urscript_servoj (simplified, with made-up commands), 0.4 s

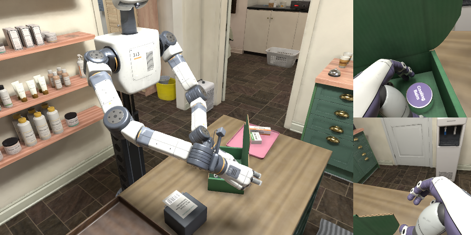R joints 64 24 -60 43 101 -41 8, 774 -140 188, -1 71 -71, 100 2 0, 46, tips 14 16 124, 24 78 125, 6 77 125, -10 40 66, -22 39 59. L joints 41 -1 -64 62 -10 -70 112, 648 -45 29, 32 -28 -90, -76 -65 -8, 81, tips 15 1 125, 23 -94 126, 7 -95 126, -10 -40 66, -21 -39 59. Torso joints 824. Base. Camera 1027 -797 820, -57 65 -50, 76 64 -4
right: servoj([1.1214, 0.4230, -1.0527, 0.7462, 1.7638, -0.7077, 0.1382])
right: rq_move(131)
right: set_thumb([0.014, 0.016, 0.124])
right: set_index([0.024, 0.078, 0.125])
right: set_middle([0.006, 0.077, 0.125])
right: set_ring([-0.010, 0.040, 0.066])
right: set_little([-0.022, 0.039, 0.059])
left: servoj([0.7160, -0.0173, -1.1142, 1.0876, -0.1798, -1.2174, 1.9591])
left: rq_move(41)
left: set_thumb([0.015, 0.001, 0.125])
left: set_index([0.023, -0.094, 0.126])
left: set_middle([0.007, -0.095, 0.126])
left: set_ring([-0.010, -0.040, 0.066])
left: set_little([-0.021, -0.039, 0.059])
set_torso([0.824])
set_base([0.000, 0.000, 0.0000])

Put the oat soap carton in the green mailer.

right: servoj([1.1227, 0.4240, -1.0547, 0.7499, 1.7614, -0.7072, 0.1434])
right: rq_move(132)
right: set_index([0.024, 0.077, 0.125])
right: set_little([-0.021, 0.039, 0.059])
left: servoj([0.7337, 0.0791, -1.0723, 1.3863, -0.1128, -1.4413, 1.8638])
left: rq_move(40)
set_base([0.000, 0.000, 0.0001])
